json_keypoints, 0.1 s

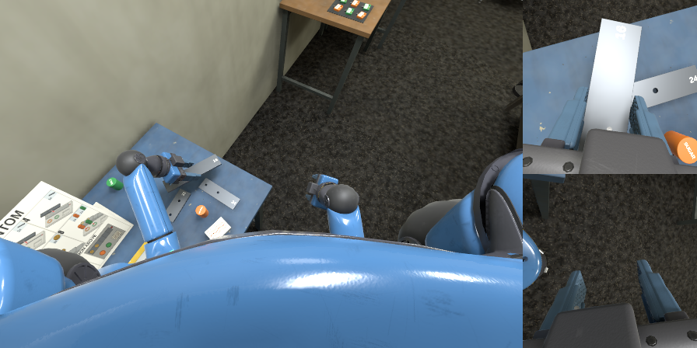R 329 -216 123, 48 0 -88, 80 -40 44, 61. L 453 202 101, 23 -50 -83, -91 -42 0, 50. Base. Head -7 66. Camera 90 -7 821, 41 -5 -91, -12 -99 0
{"right": {"points": [271.7, -215.8, 228.6, 296.4, -199.4, 105.5, 361.4, -232.1, 140.7]}, "left": {"points": [424.3, 262.0, 201.5, 420.9, 187.5, 101.2, 484.1, 217.0, 101.4]}, "base": [0.0, 0.0, 0.000], "head": [-0.119, 1.150]}

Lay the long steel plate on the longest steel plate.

{"right": {"points": [271.2, -216.1, 228.7, 296.0, -199.6, 105.6, 360.9, -232.3, 140.8]}, "left": {"points": [397.3, 224.0, 210.7, 391.9, 151.0, 111.0, 448.1, 171.4, 110.9]}, "base": [0.0, 0.0, -0.001], "head": [-0.121, 1.149]}
